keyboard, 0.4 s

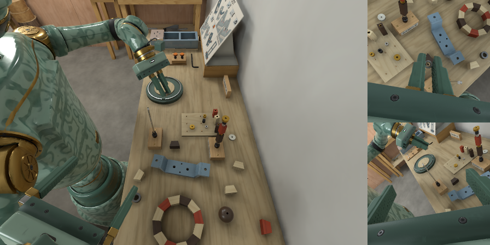R -147 313 103, 26 33 91, 89 28 -35, 110. L -65 434 450, 44 74 -50, -75 0 -66, 12. Base. Camera 705, 0 81 59, 100 0 0

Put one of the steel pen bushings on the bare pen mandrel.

L> a65 f8 s10 e2 x4
